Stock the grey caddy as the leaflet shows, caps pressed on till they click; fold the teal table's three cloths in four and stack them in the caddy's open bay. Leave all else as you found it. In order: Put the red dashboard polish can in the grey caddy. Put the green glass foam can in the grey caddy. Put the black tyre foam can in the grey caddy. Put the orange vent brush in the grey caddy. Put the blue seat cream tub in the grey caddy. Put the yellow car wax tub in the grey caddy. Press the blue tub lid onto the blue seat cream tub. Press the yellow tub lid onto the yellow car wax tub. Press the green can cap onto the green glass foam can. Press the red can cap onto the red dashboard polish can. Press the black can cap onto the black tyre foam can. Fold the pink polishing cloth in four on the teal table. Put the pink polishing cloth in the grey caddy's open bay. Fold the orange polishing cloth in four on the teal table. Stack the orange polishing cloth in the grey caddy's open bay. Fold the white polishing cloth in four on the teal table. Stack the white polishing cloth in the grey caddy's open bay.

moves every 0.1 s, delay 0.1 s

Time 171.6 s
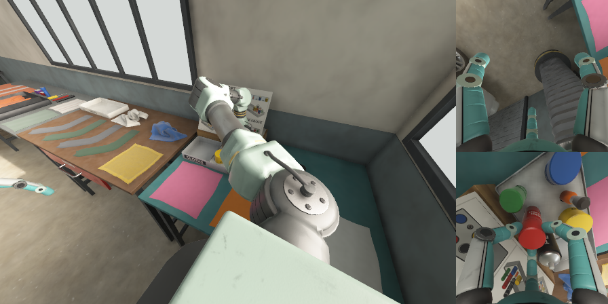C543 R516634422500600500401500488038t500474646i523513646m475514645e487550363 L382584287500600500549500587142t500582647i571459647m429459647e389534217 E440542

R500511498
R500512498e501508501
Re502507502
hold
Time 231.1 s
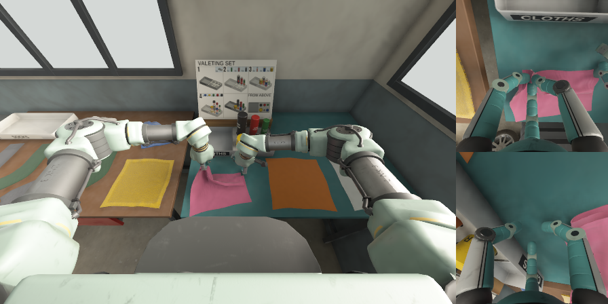C551 R519662363499595532419517444038t500472647i523513647m477513647e582581320 L475647352500599516585492552002t500507647i511494647m493496647e411575318 E500550

R492485494492480494500
R491487494492479494500
R491490493493479495500
R492493493493479496500
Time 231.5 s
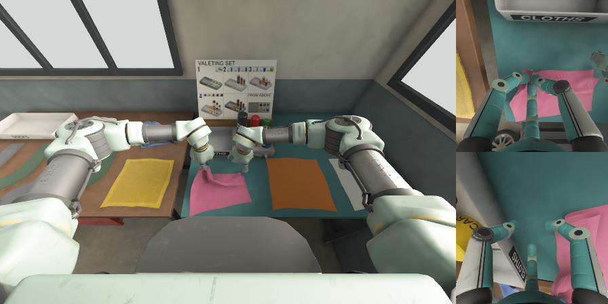C551 R516657361499597523436517425047t500469647i527516647m473516647e579575323 L475647352500599516585492552002t500507647i511494647m493496647e411575318 E500550

R492496493493479497500
R492498493493478497500e488491504
R492500493494478497500
R492502492494478498500
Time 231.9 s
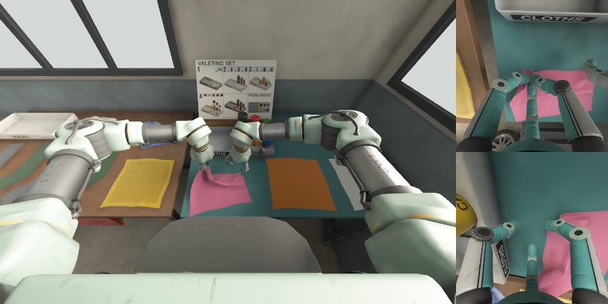C551 R514656359498599514457512411047t500469647i528516647m473516647e575572324 L475647352500599516585492552002t500507647i511494647m493496647e411575318 E500550

R491503492494478498500 L500498499
R491504491493478498500
R491504492494479498500
R492504492494481498500
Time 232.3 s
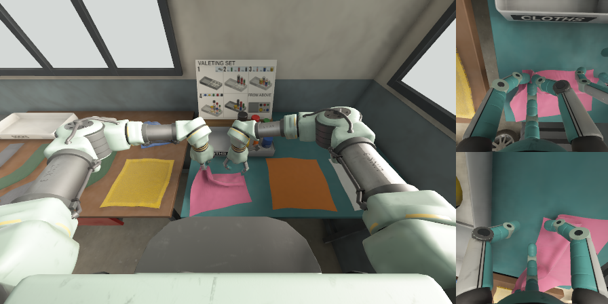C551 R511658356498600507481506402047t500469647i528516647m473516647e571570325 L475647352500599516585492552002t500507647i511494647m493496647e411575317 E500550

R493503493495483498500
R495502494496487498500
R496501496497490499500
R498500497
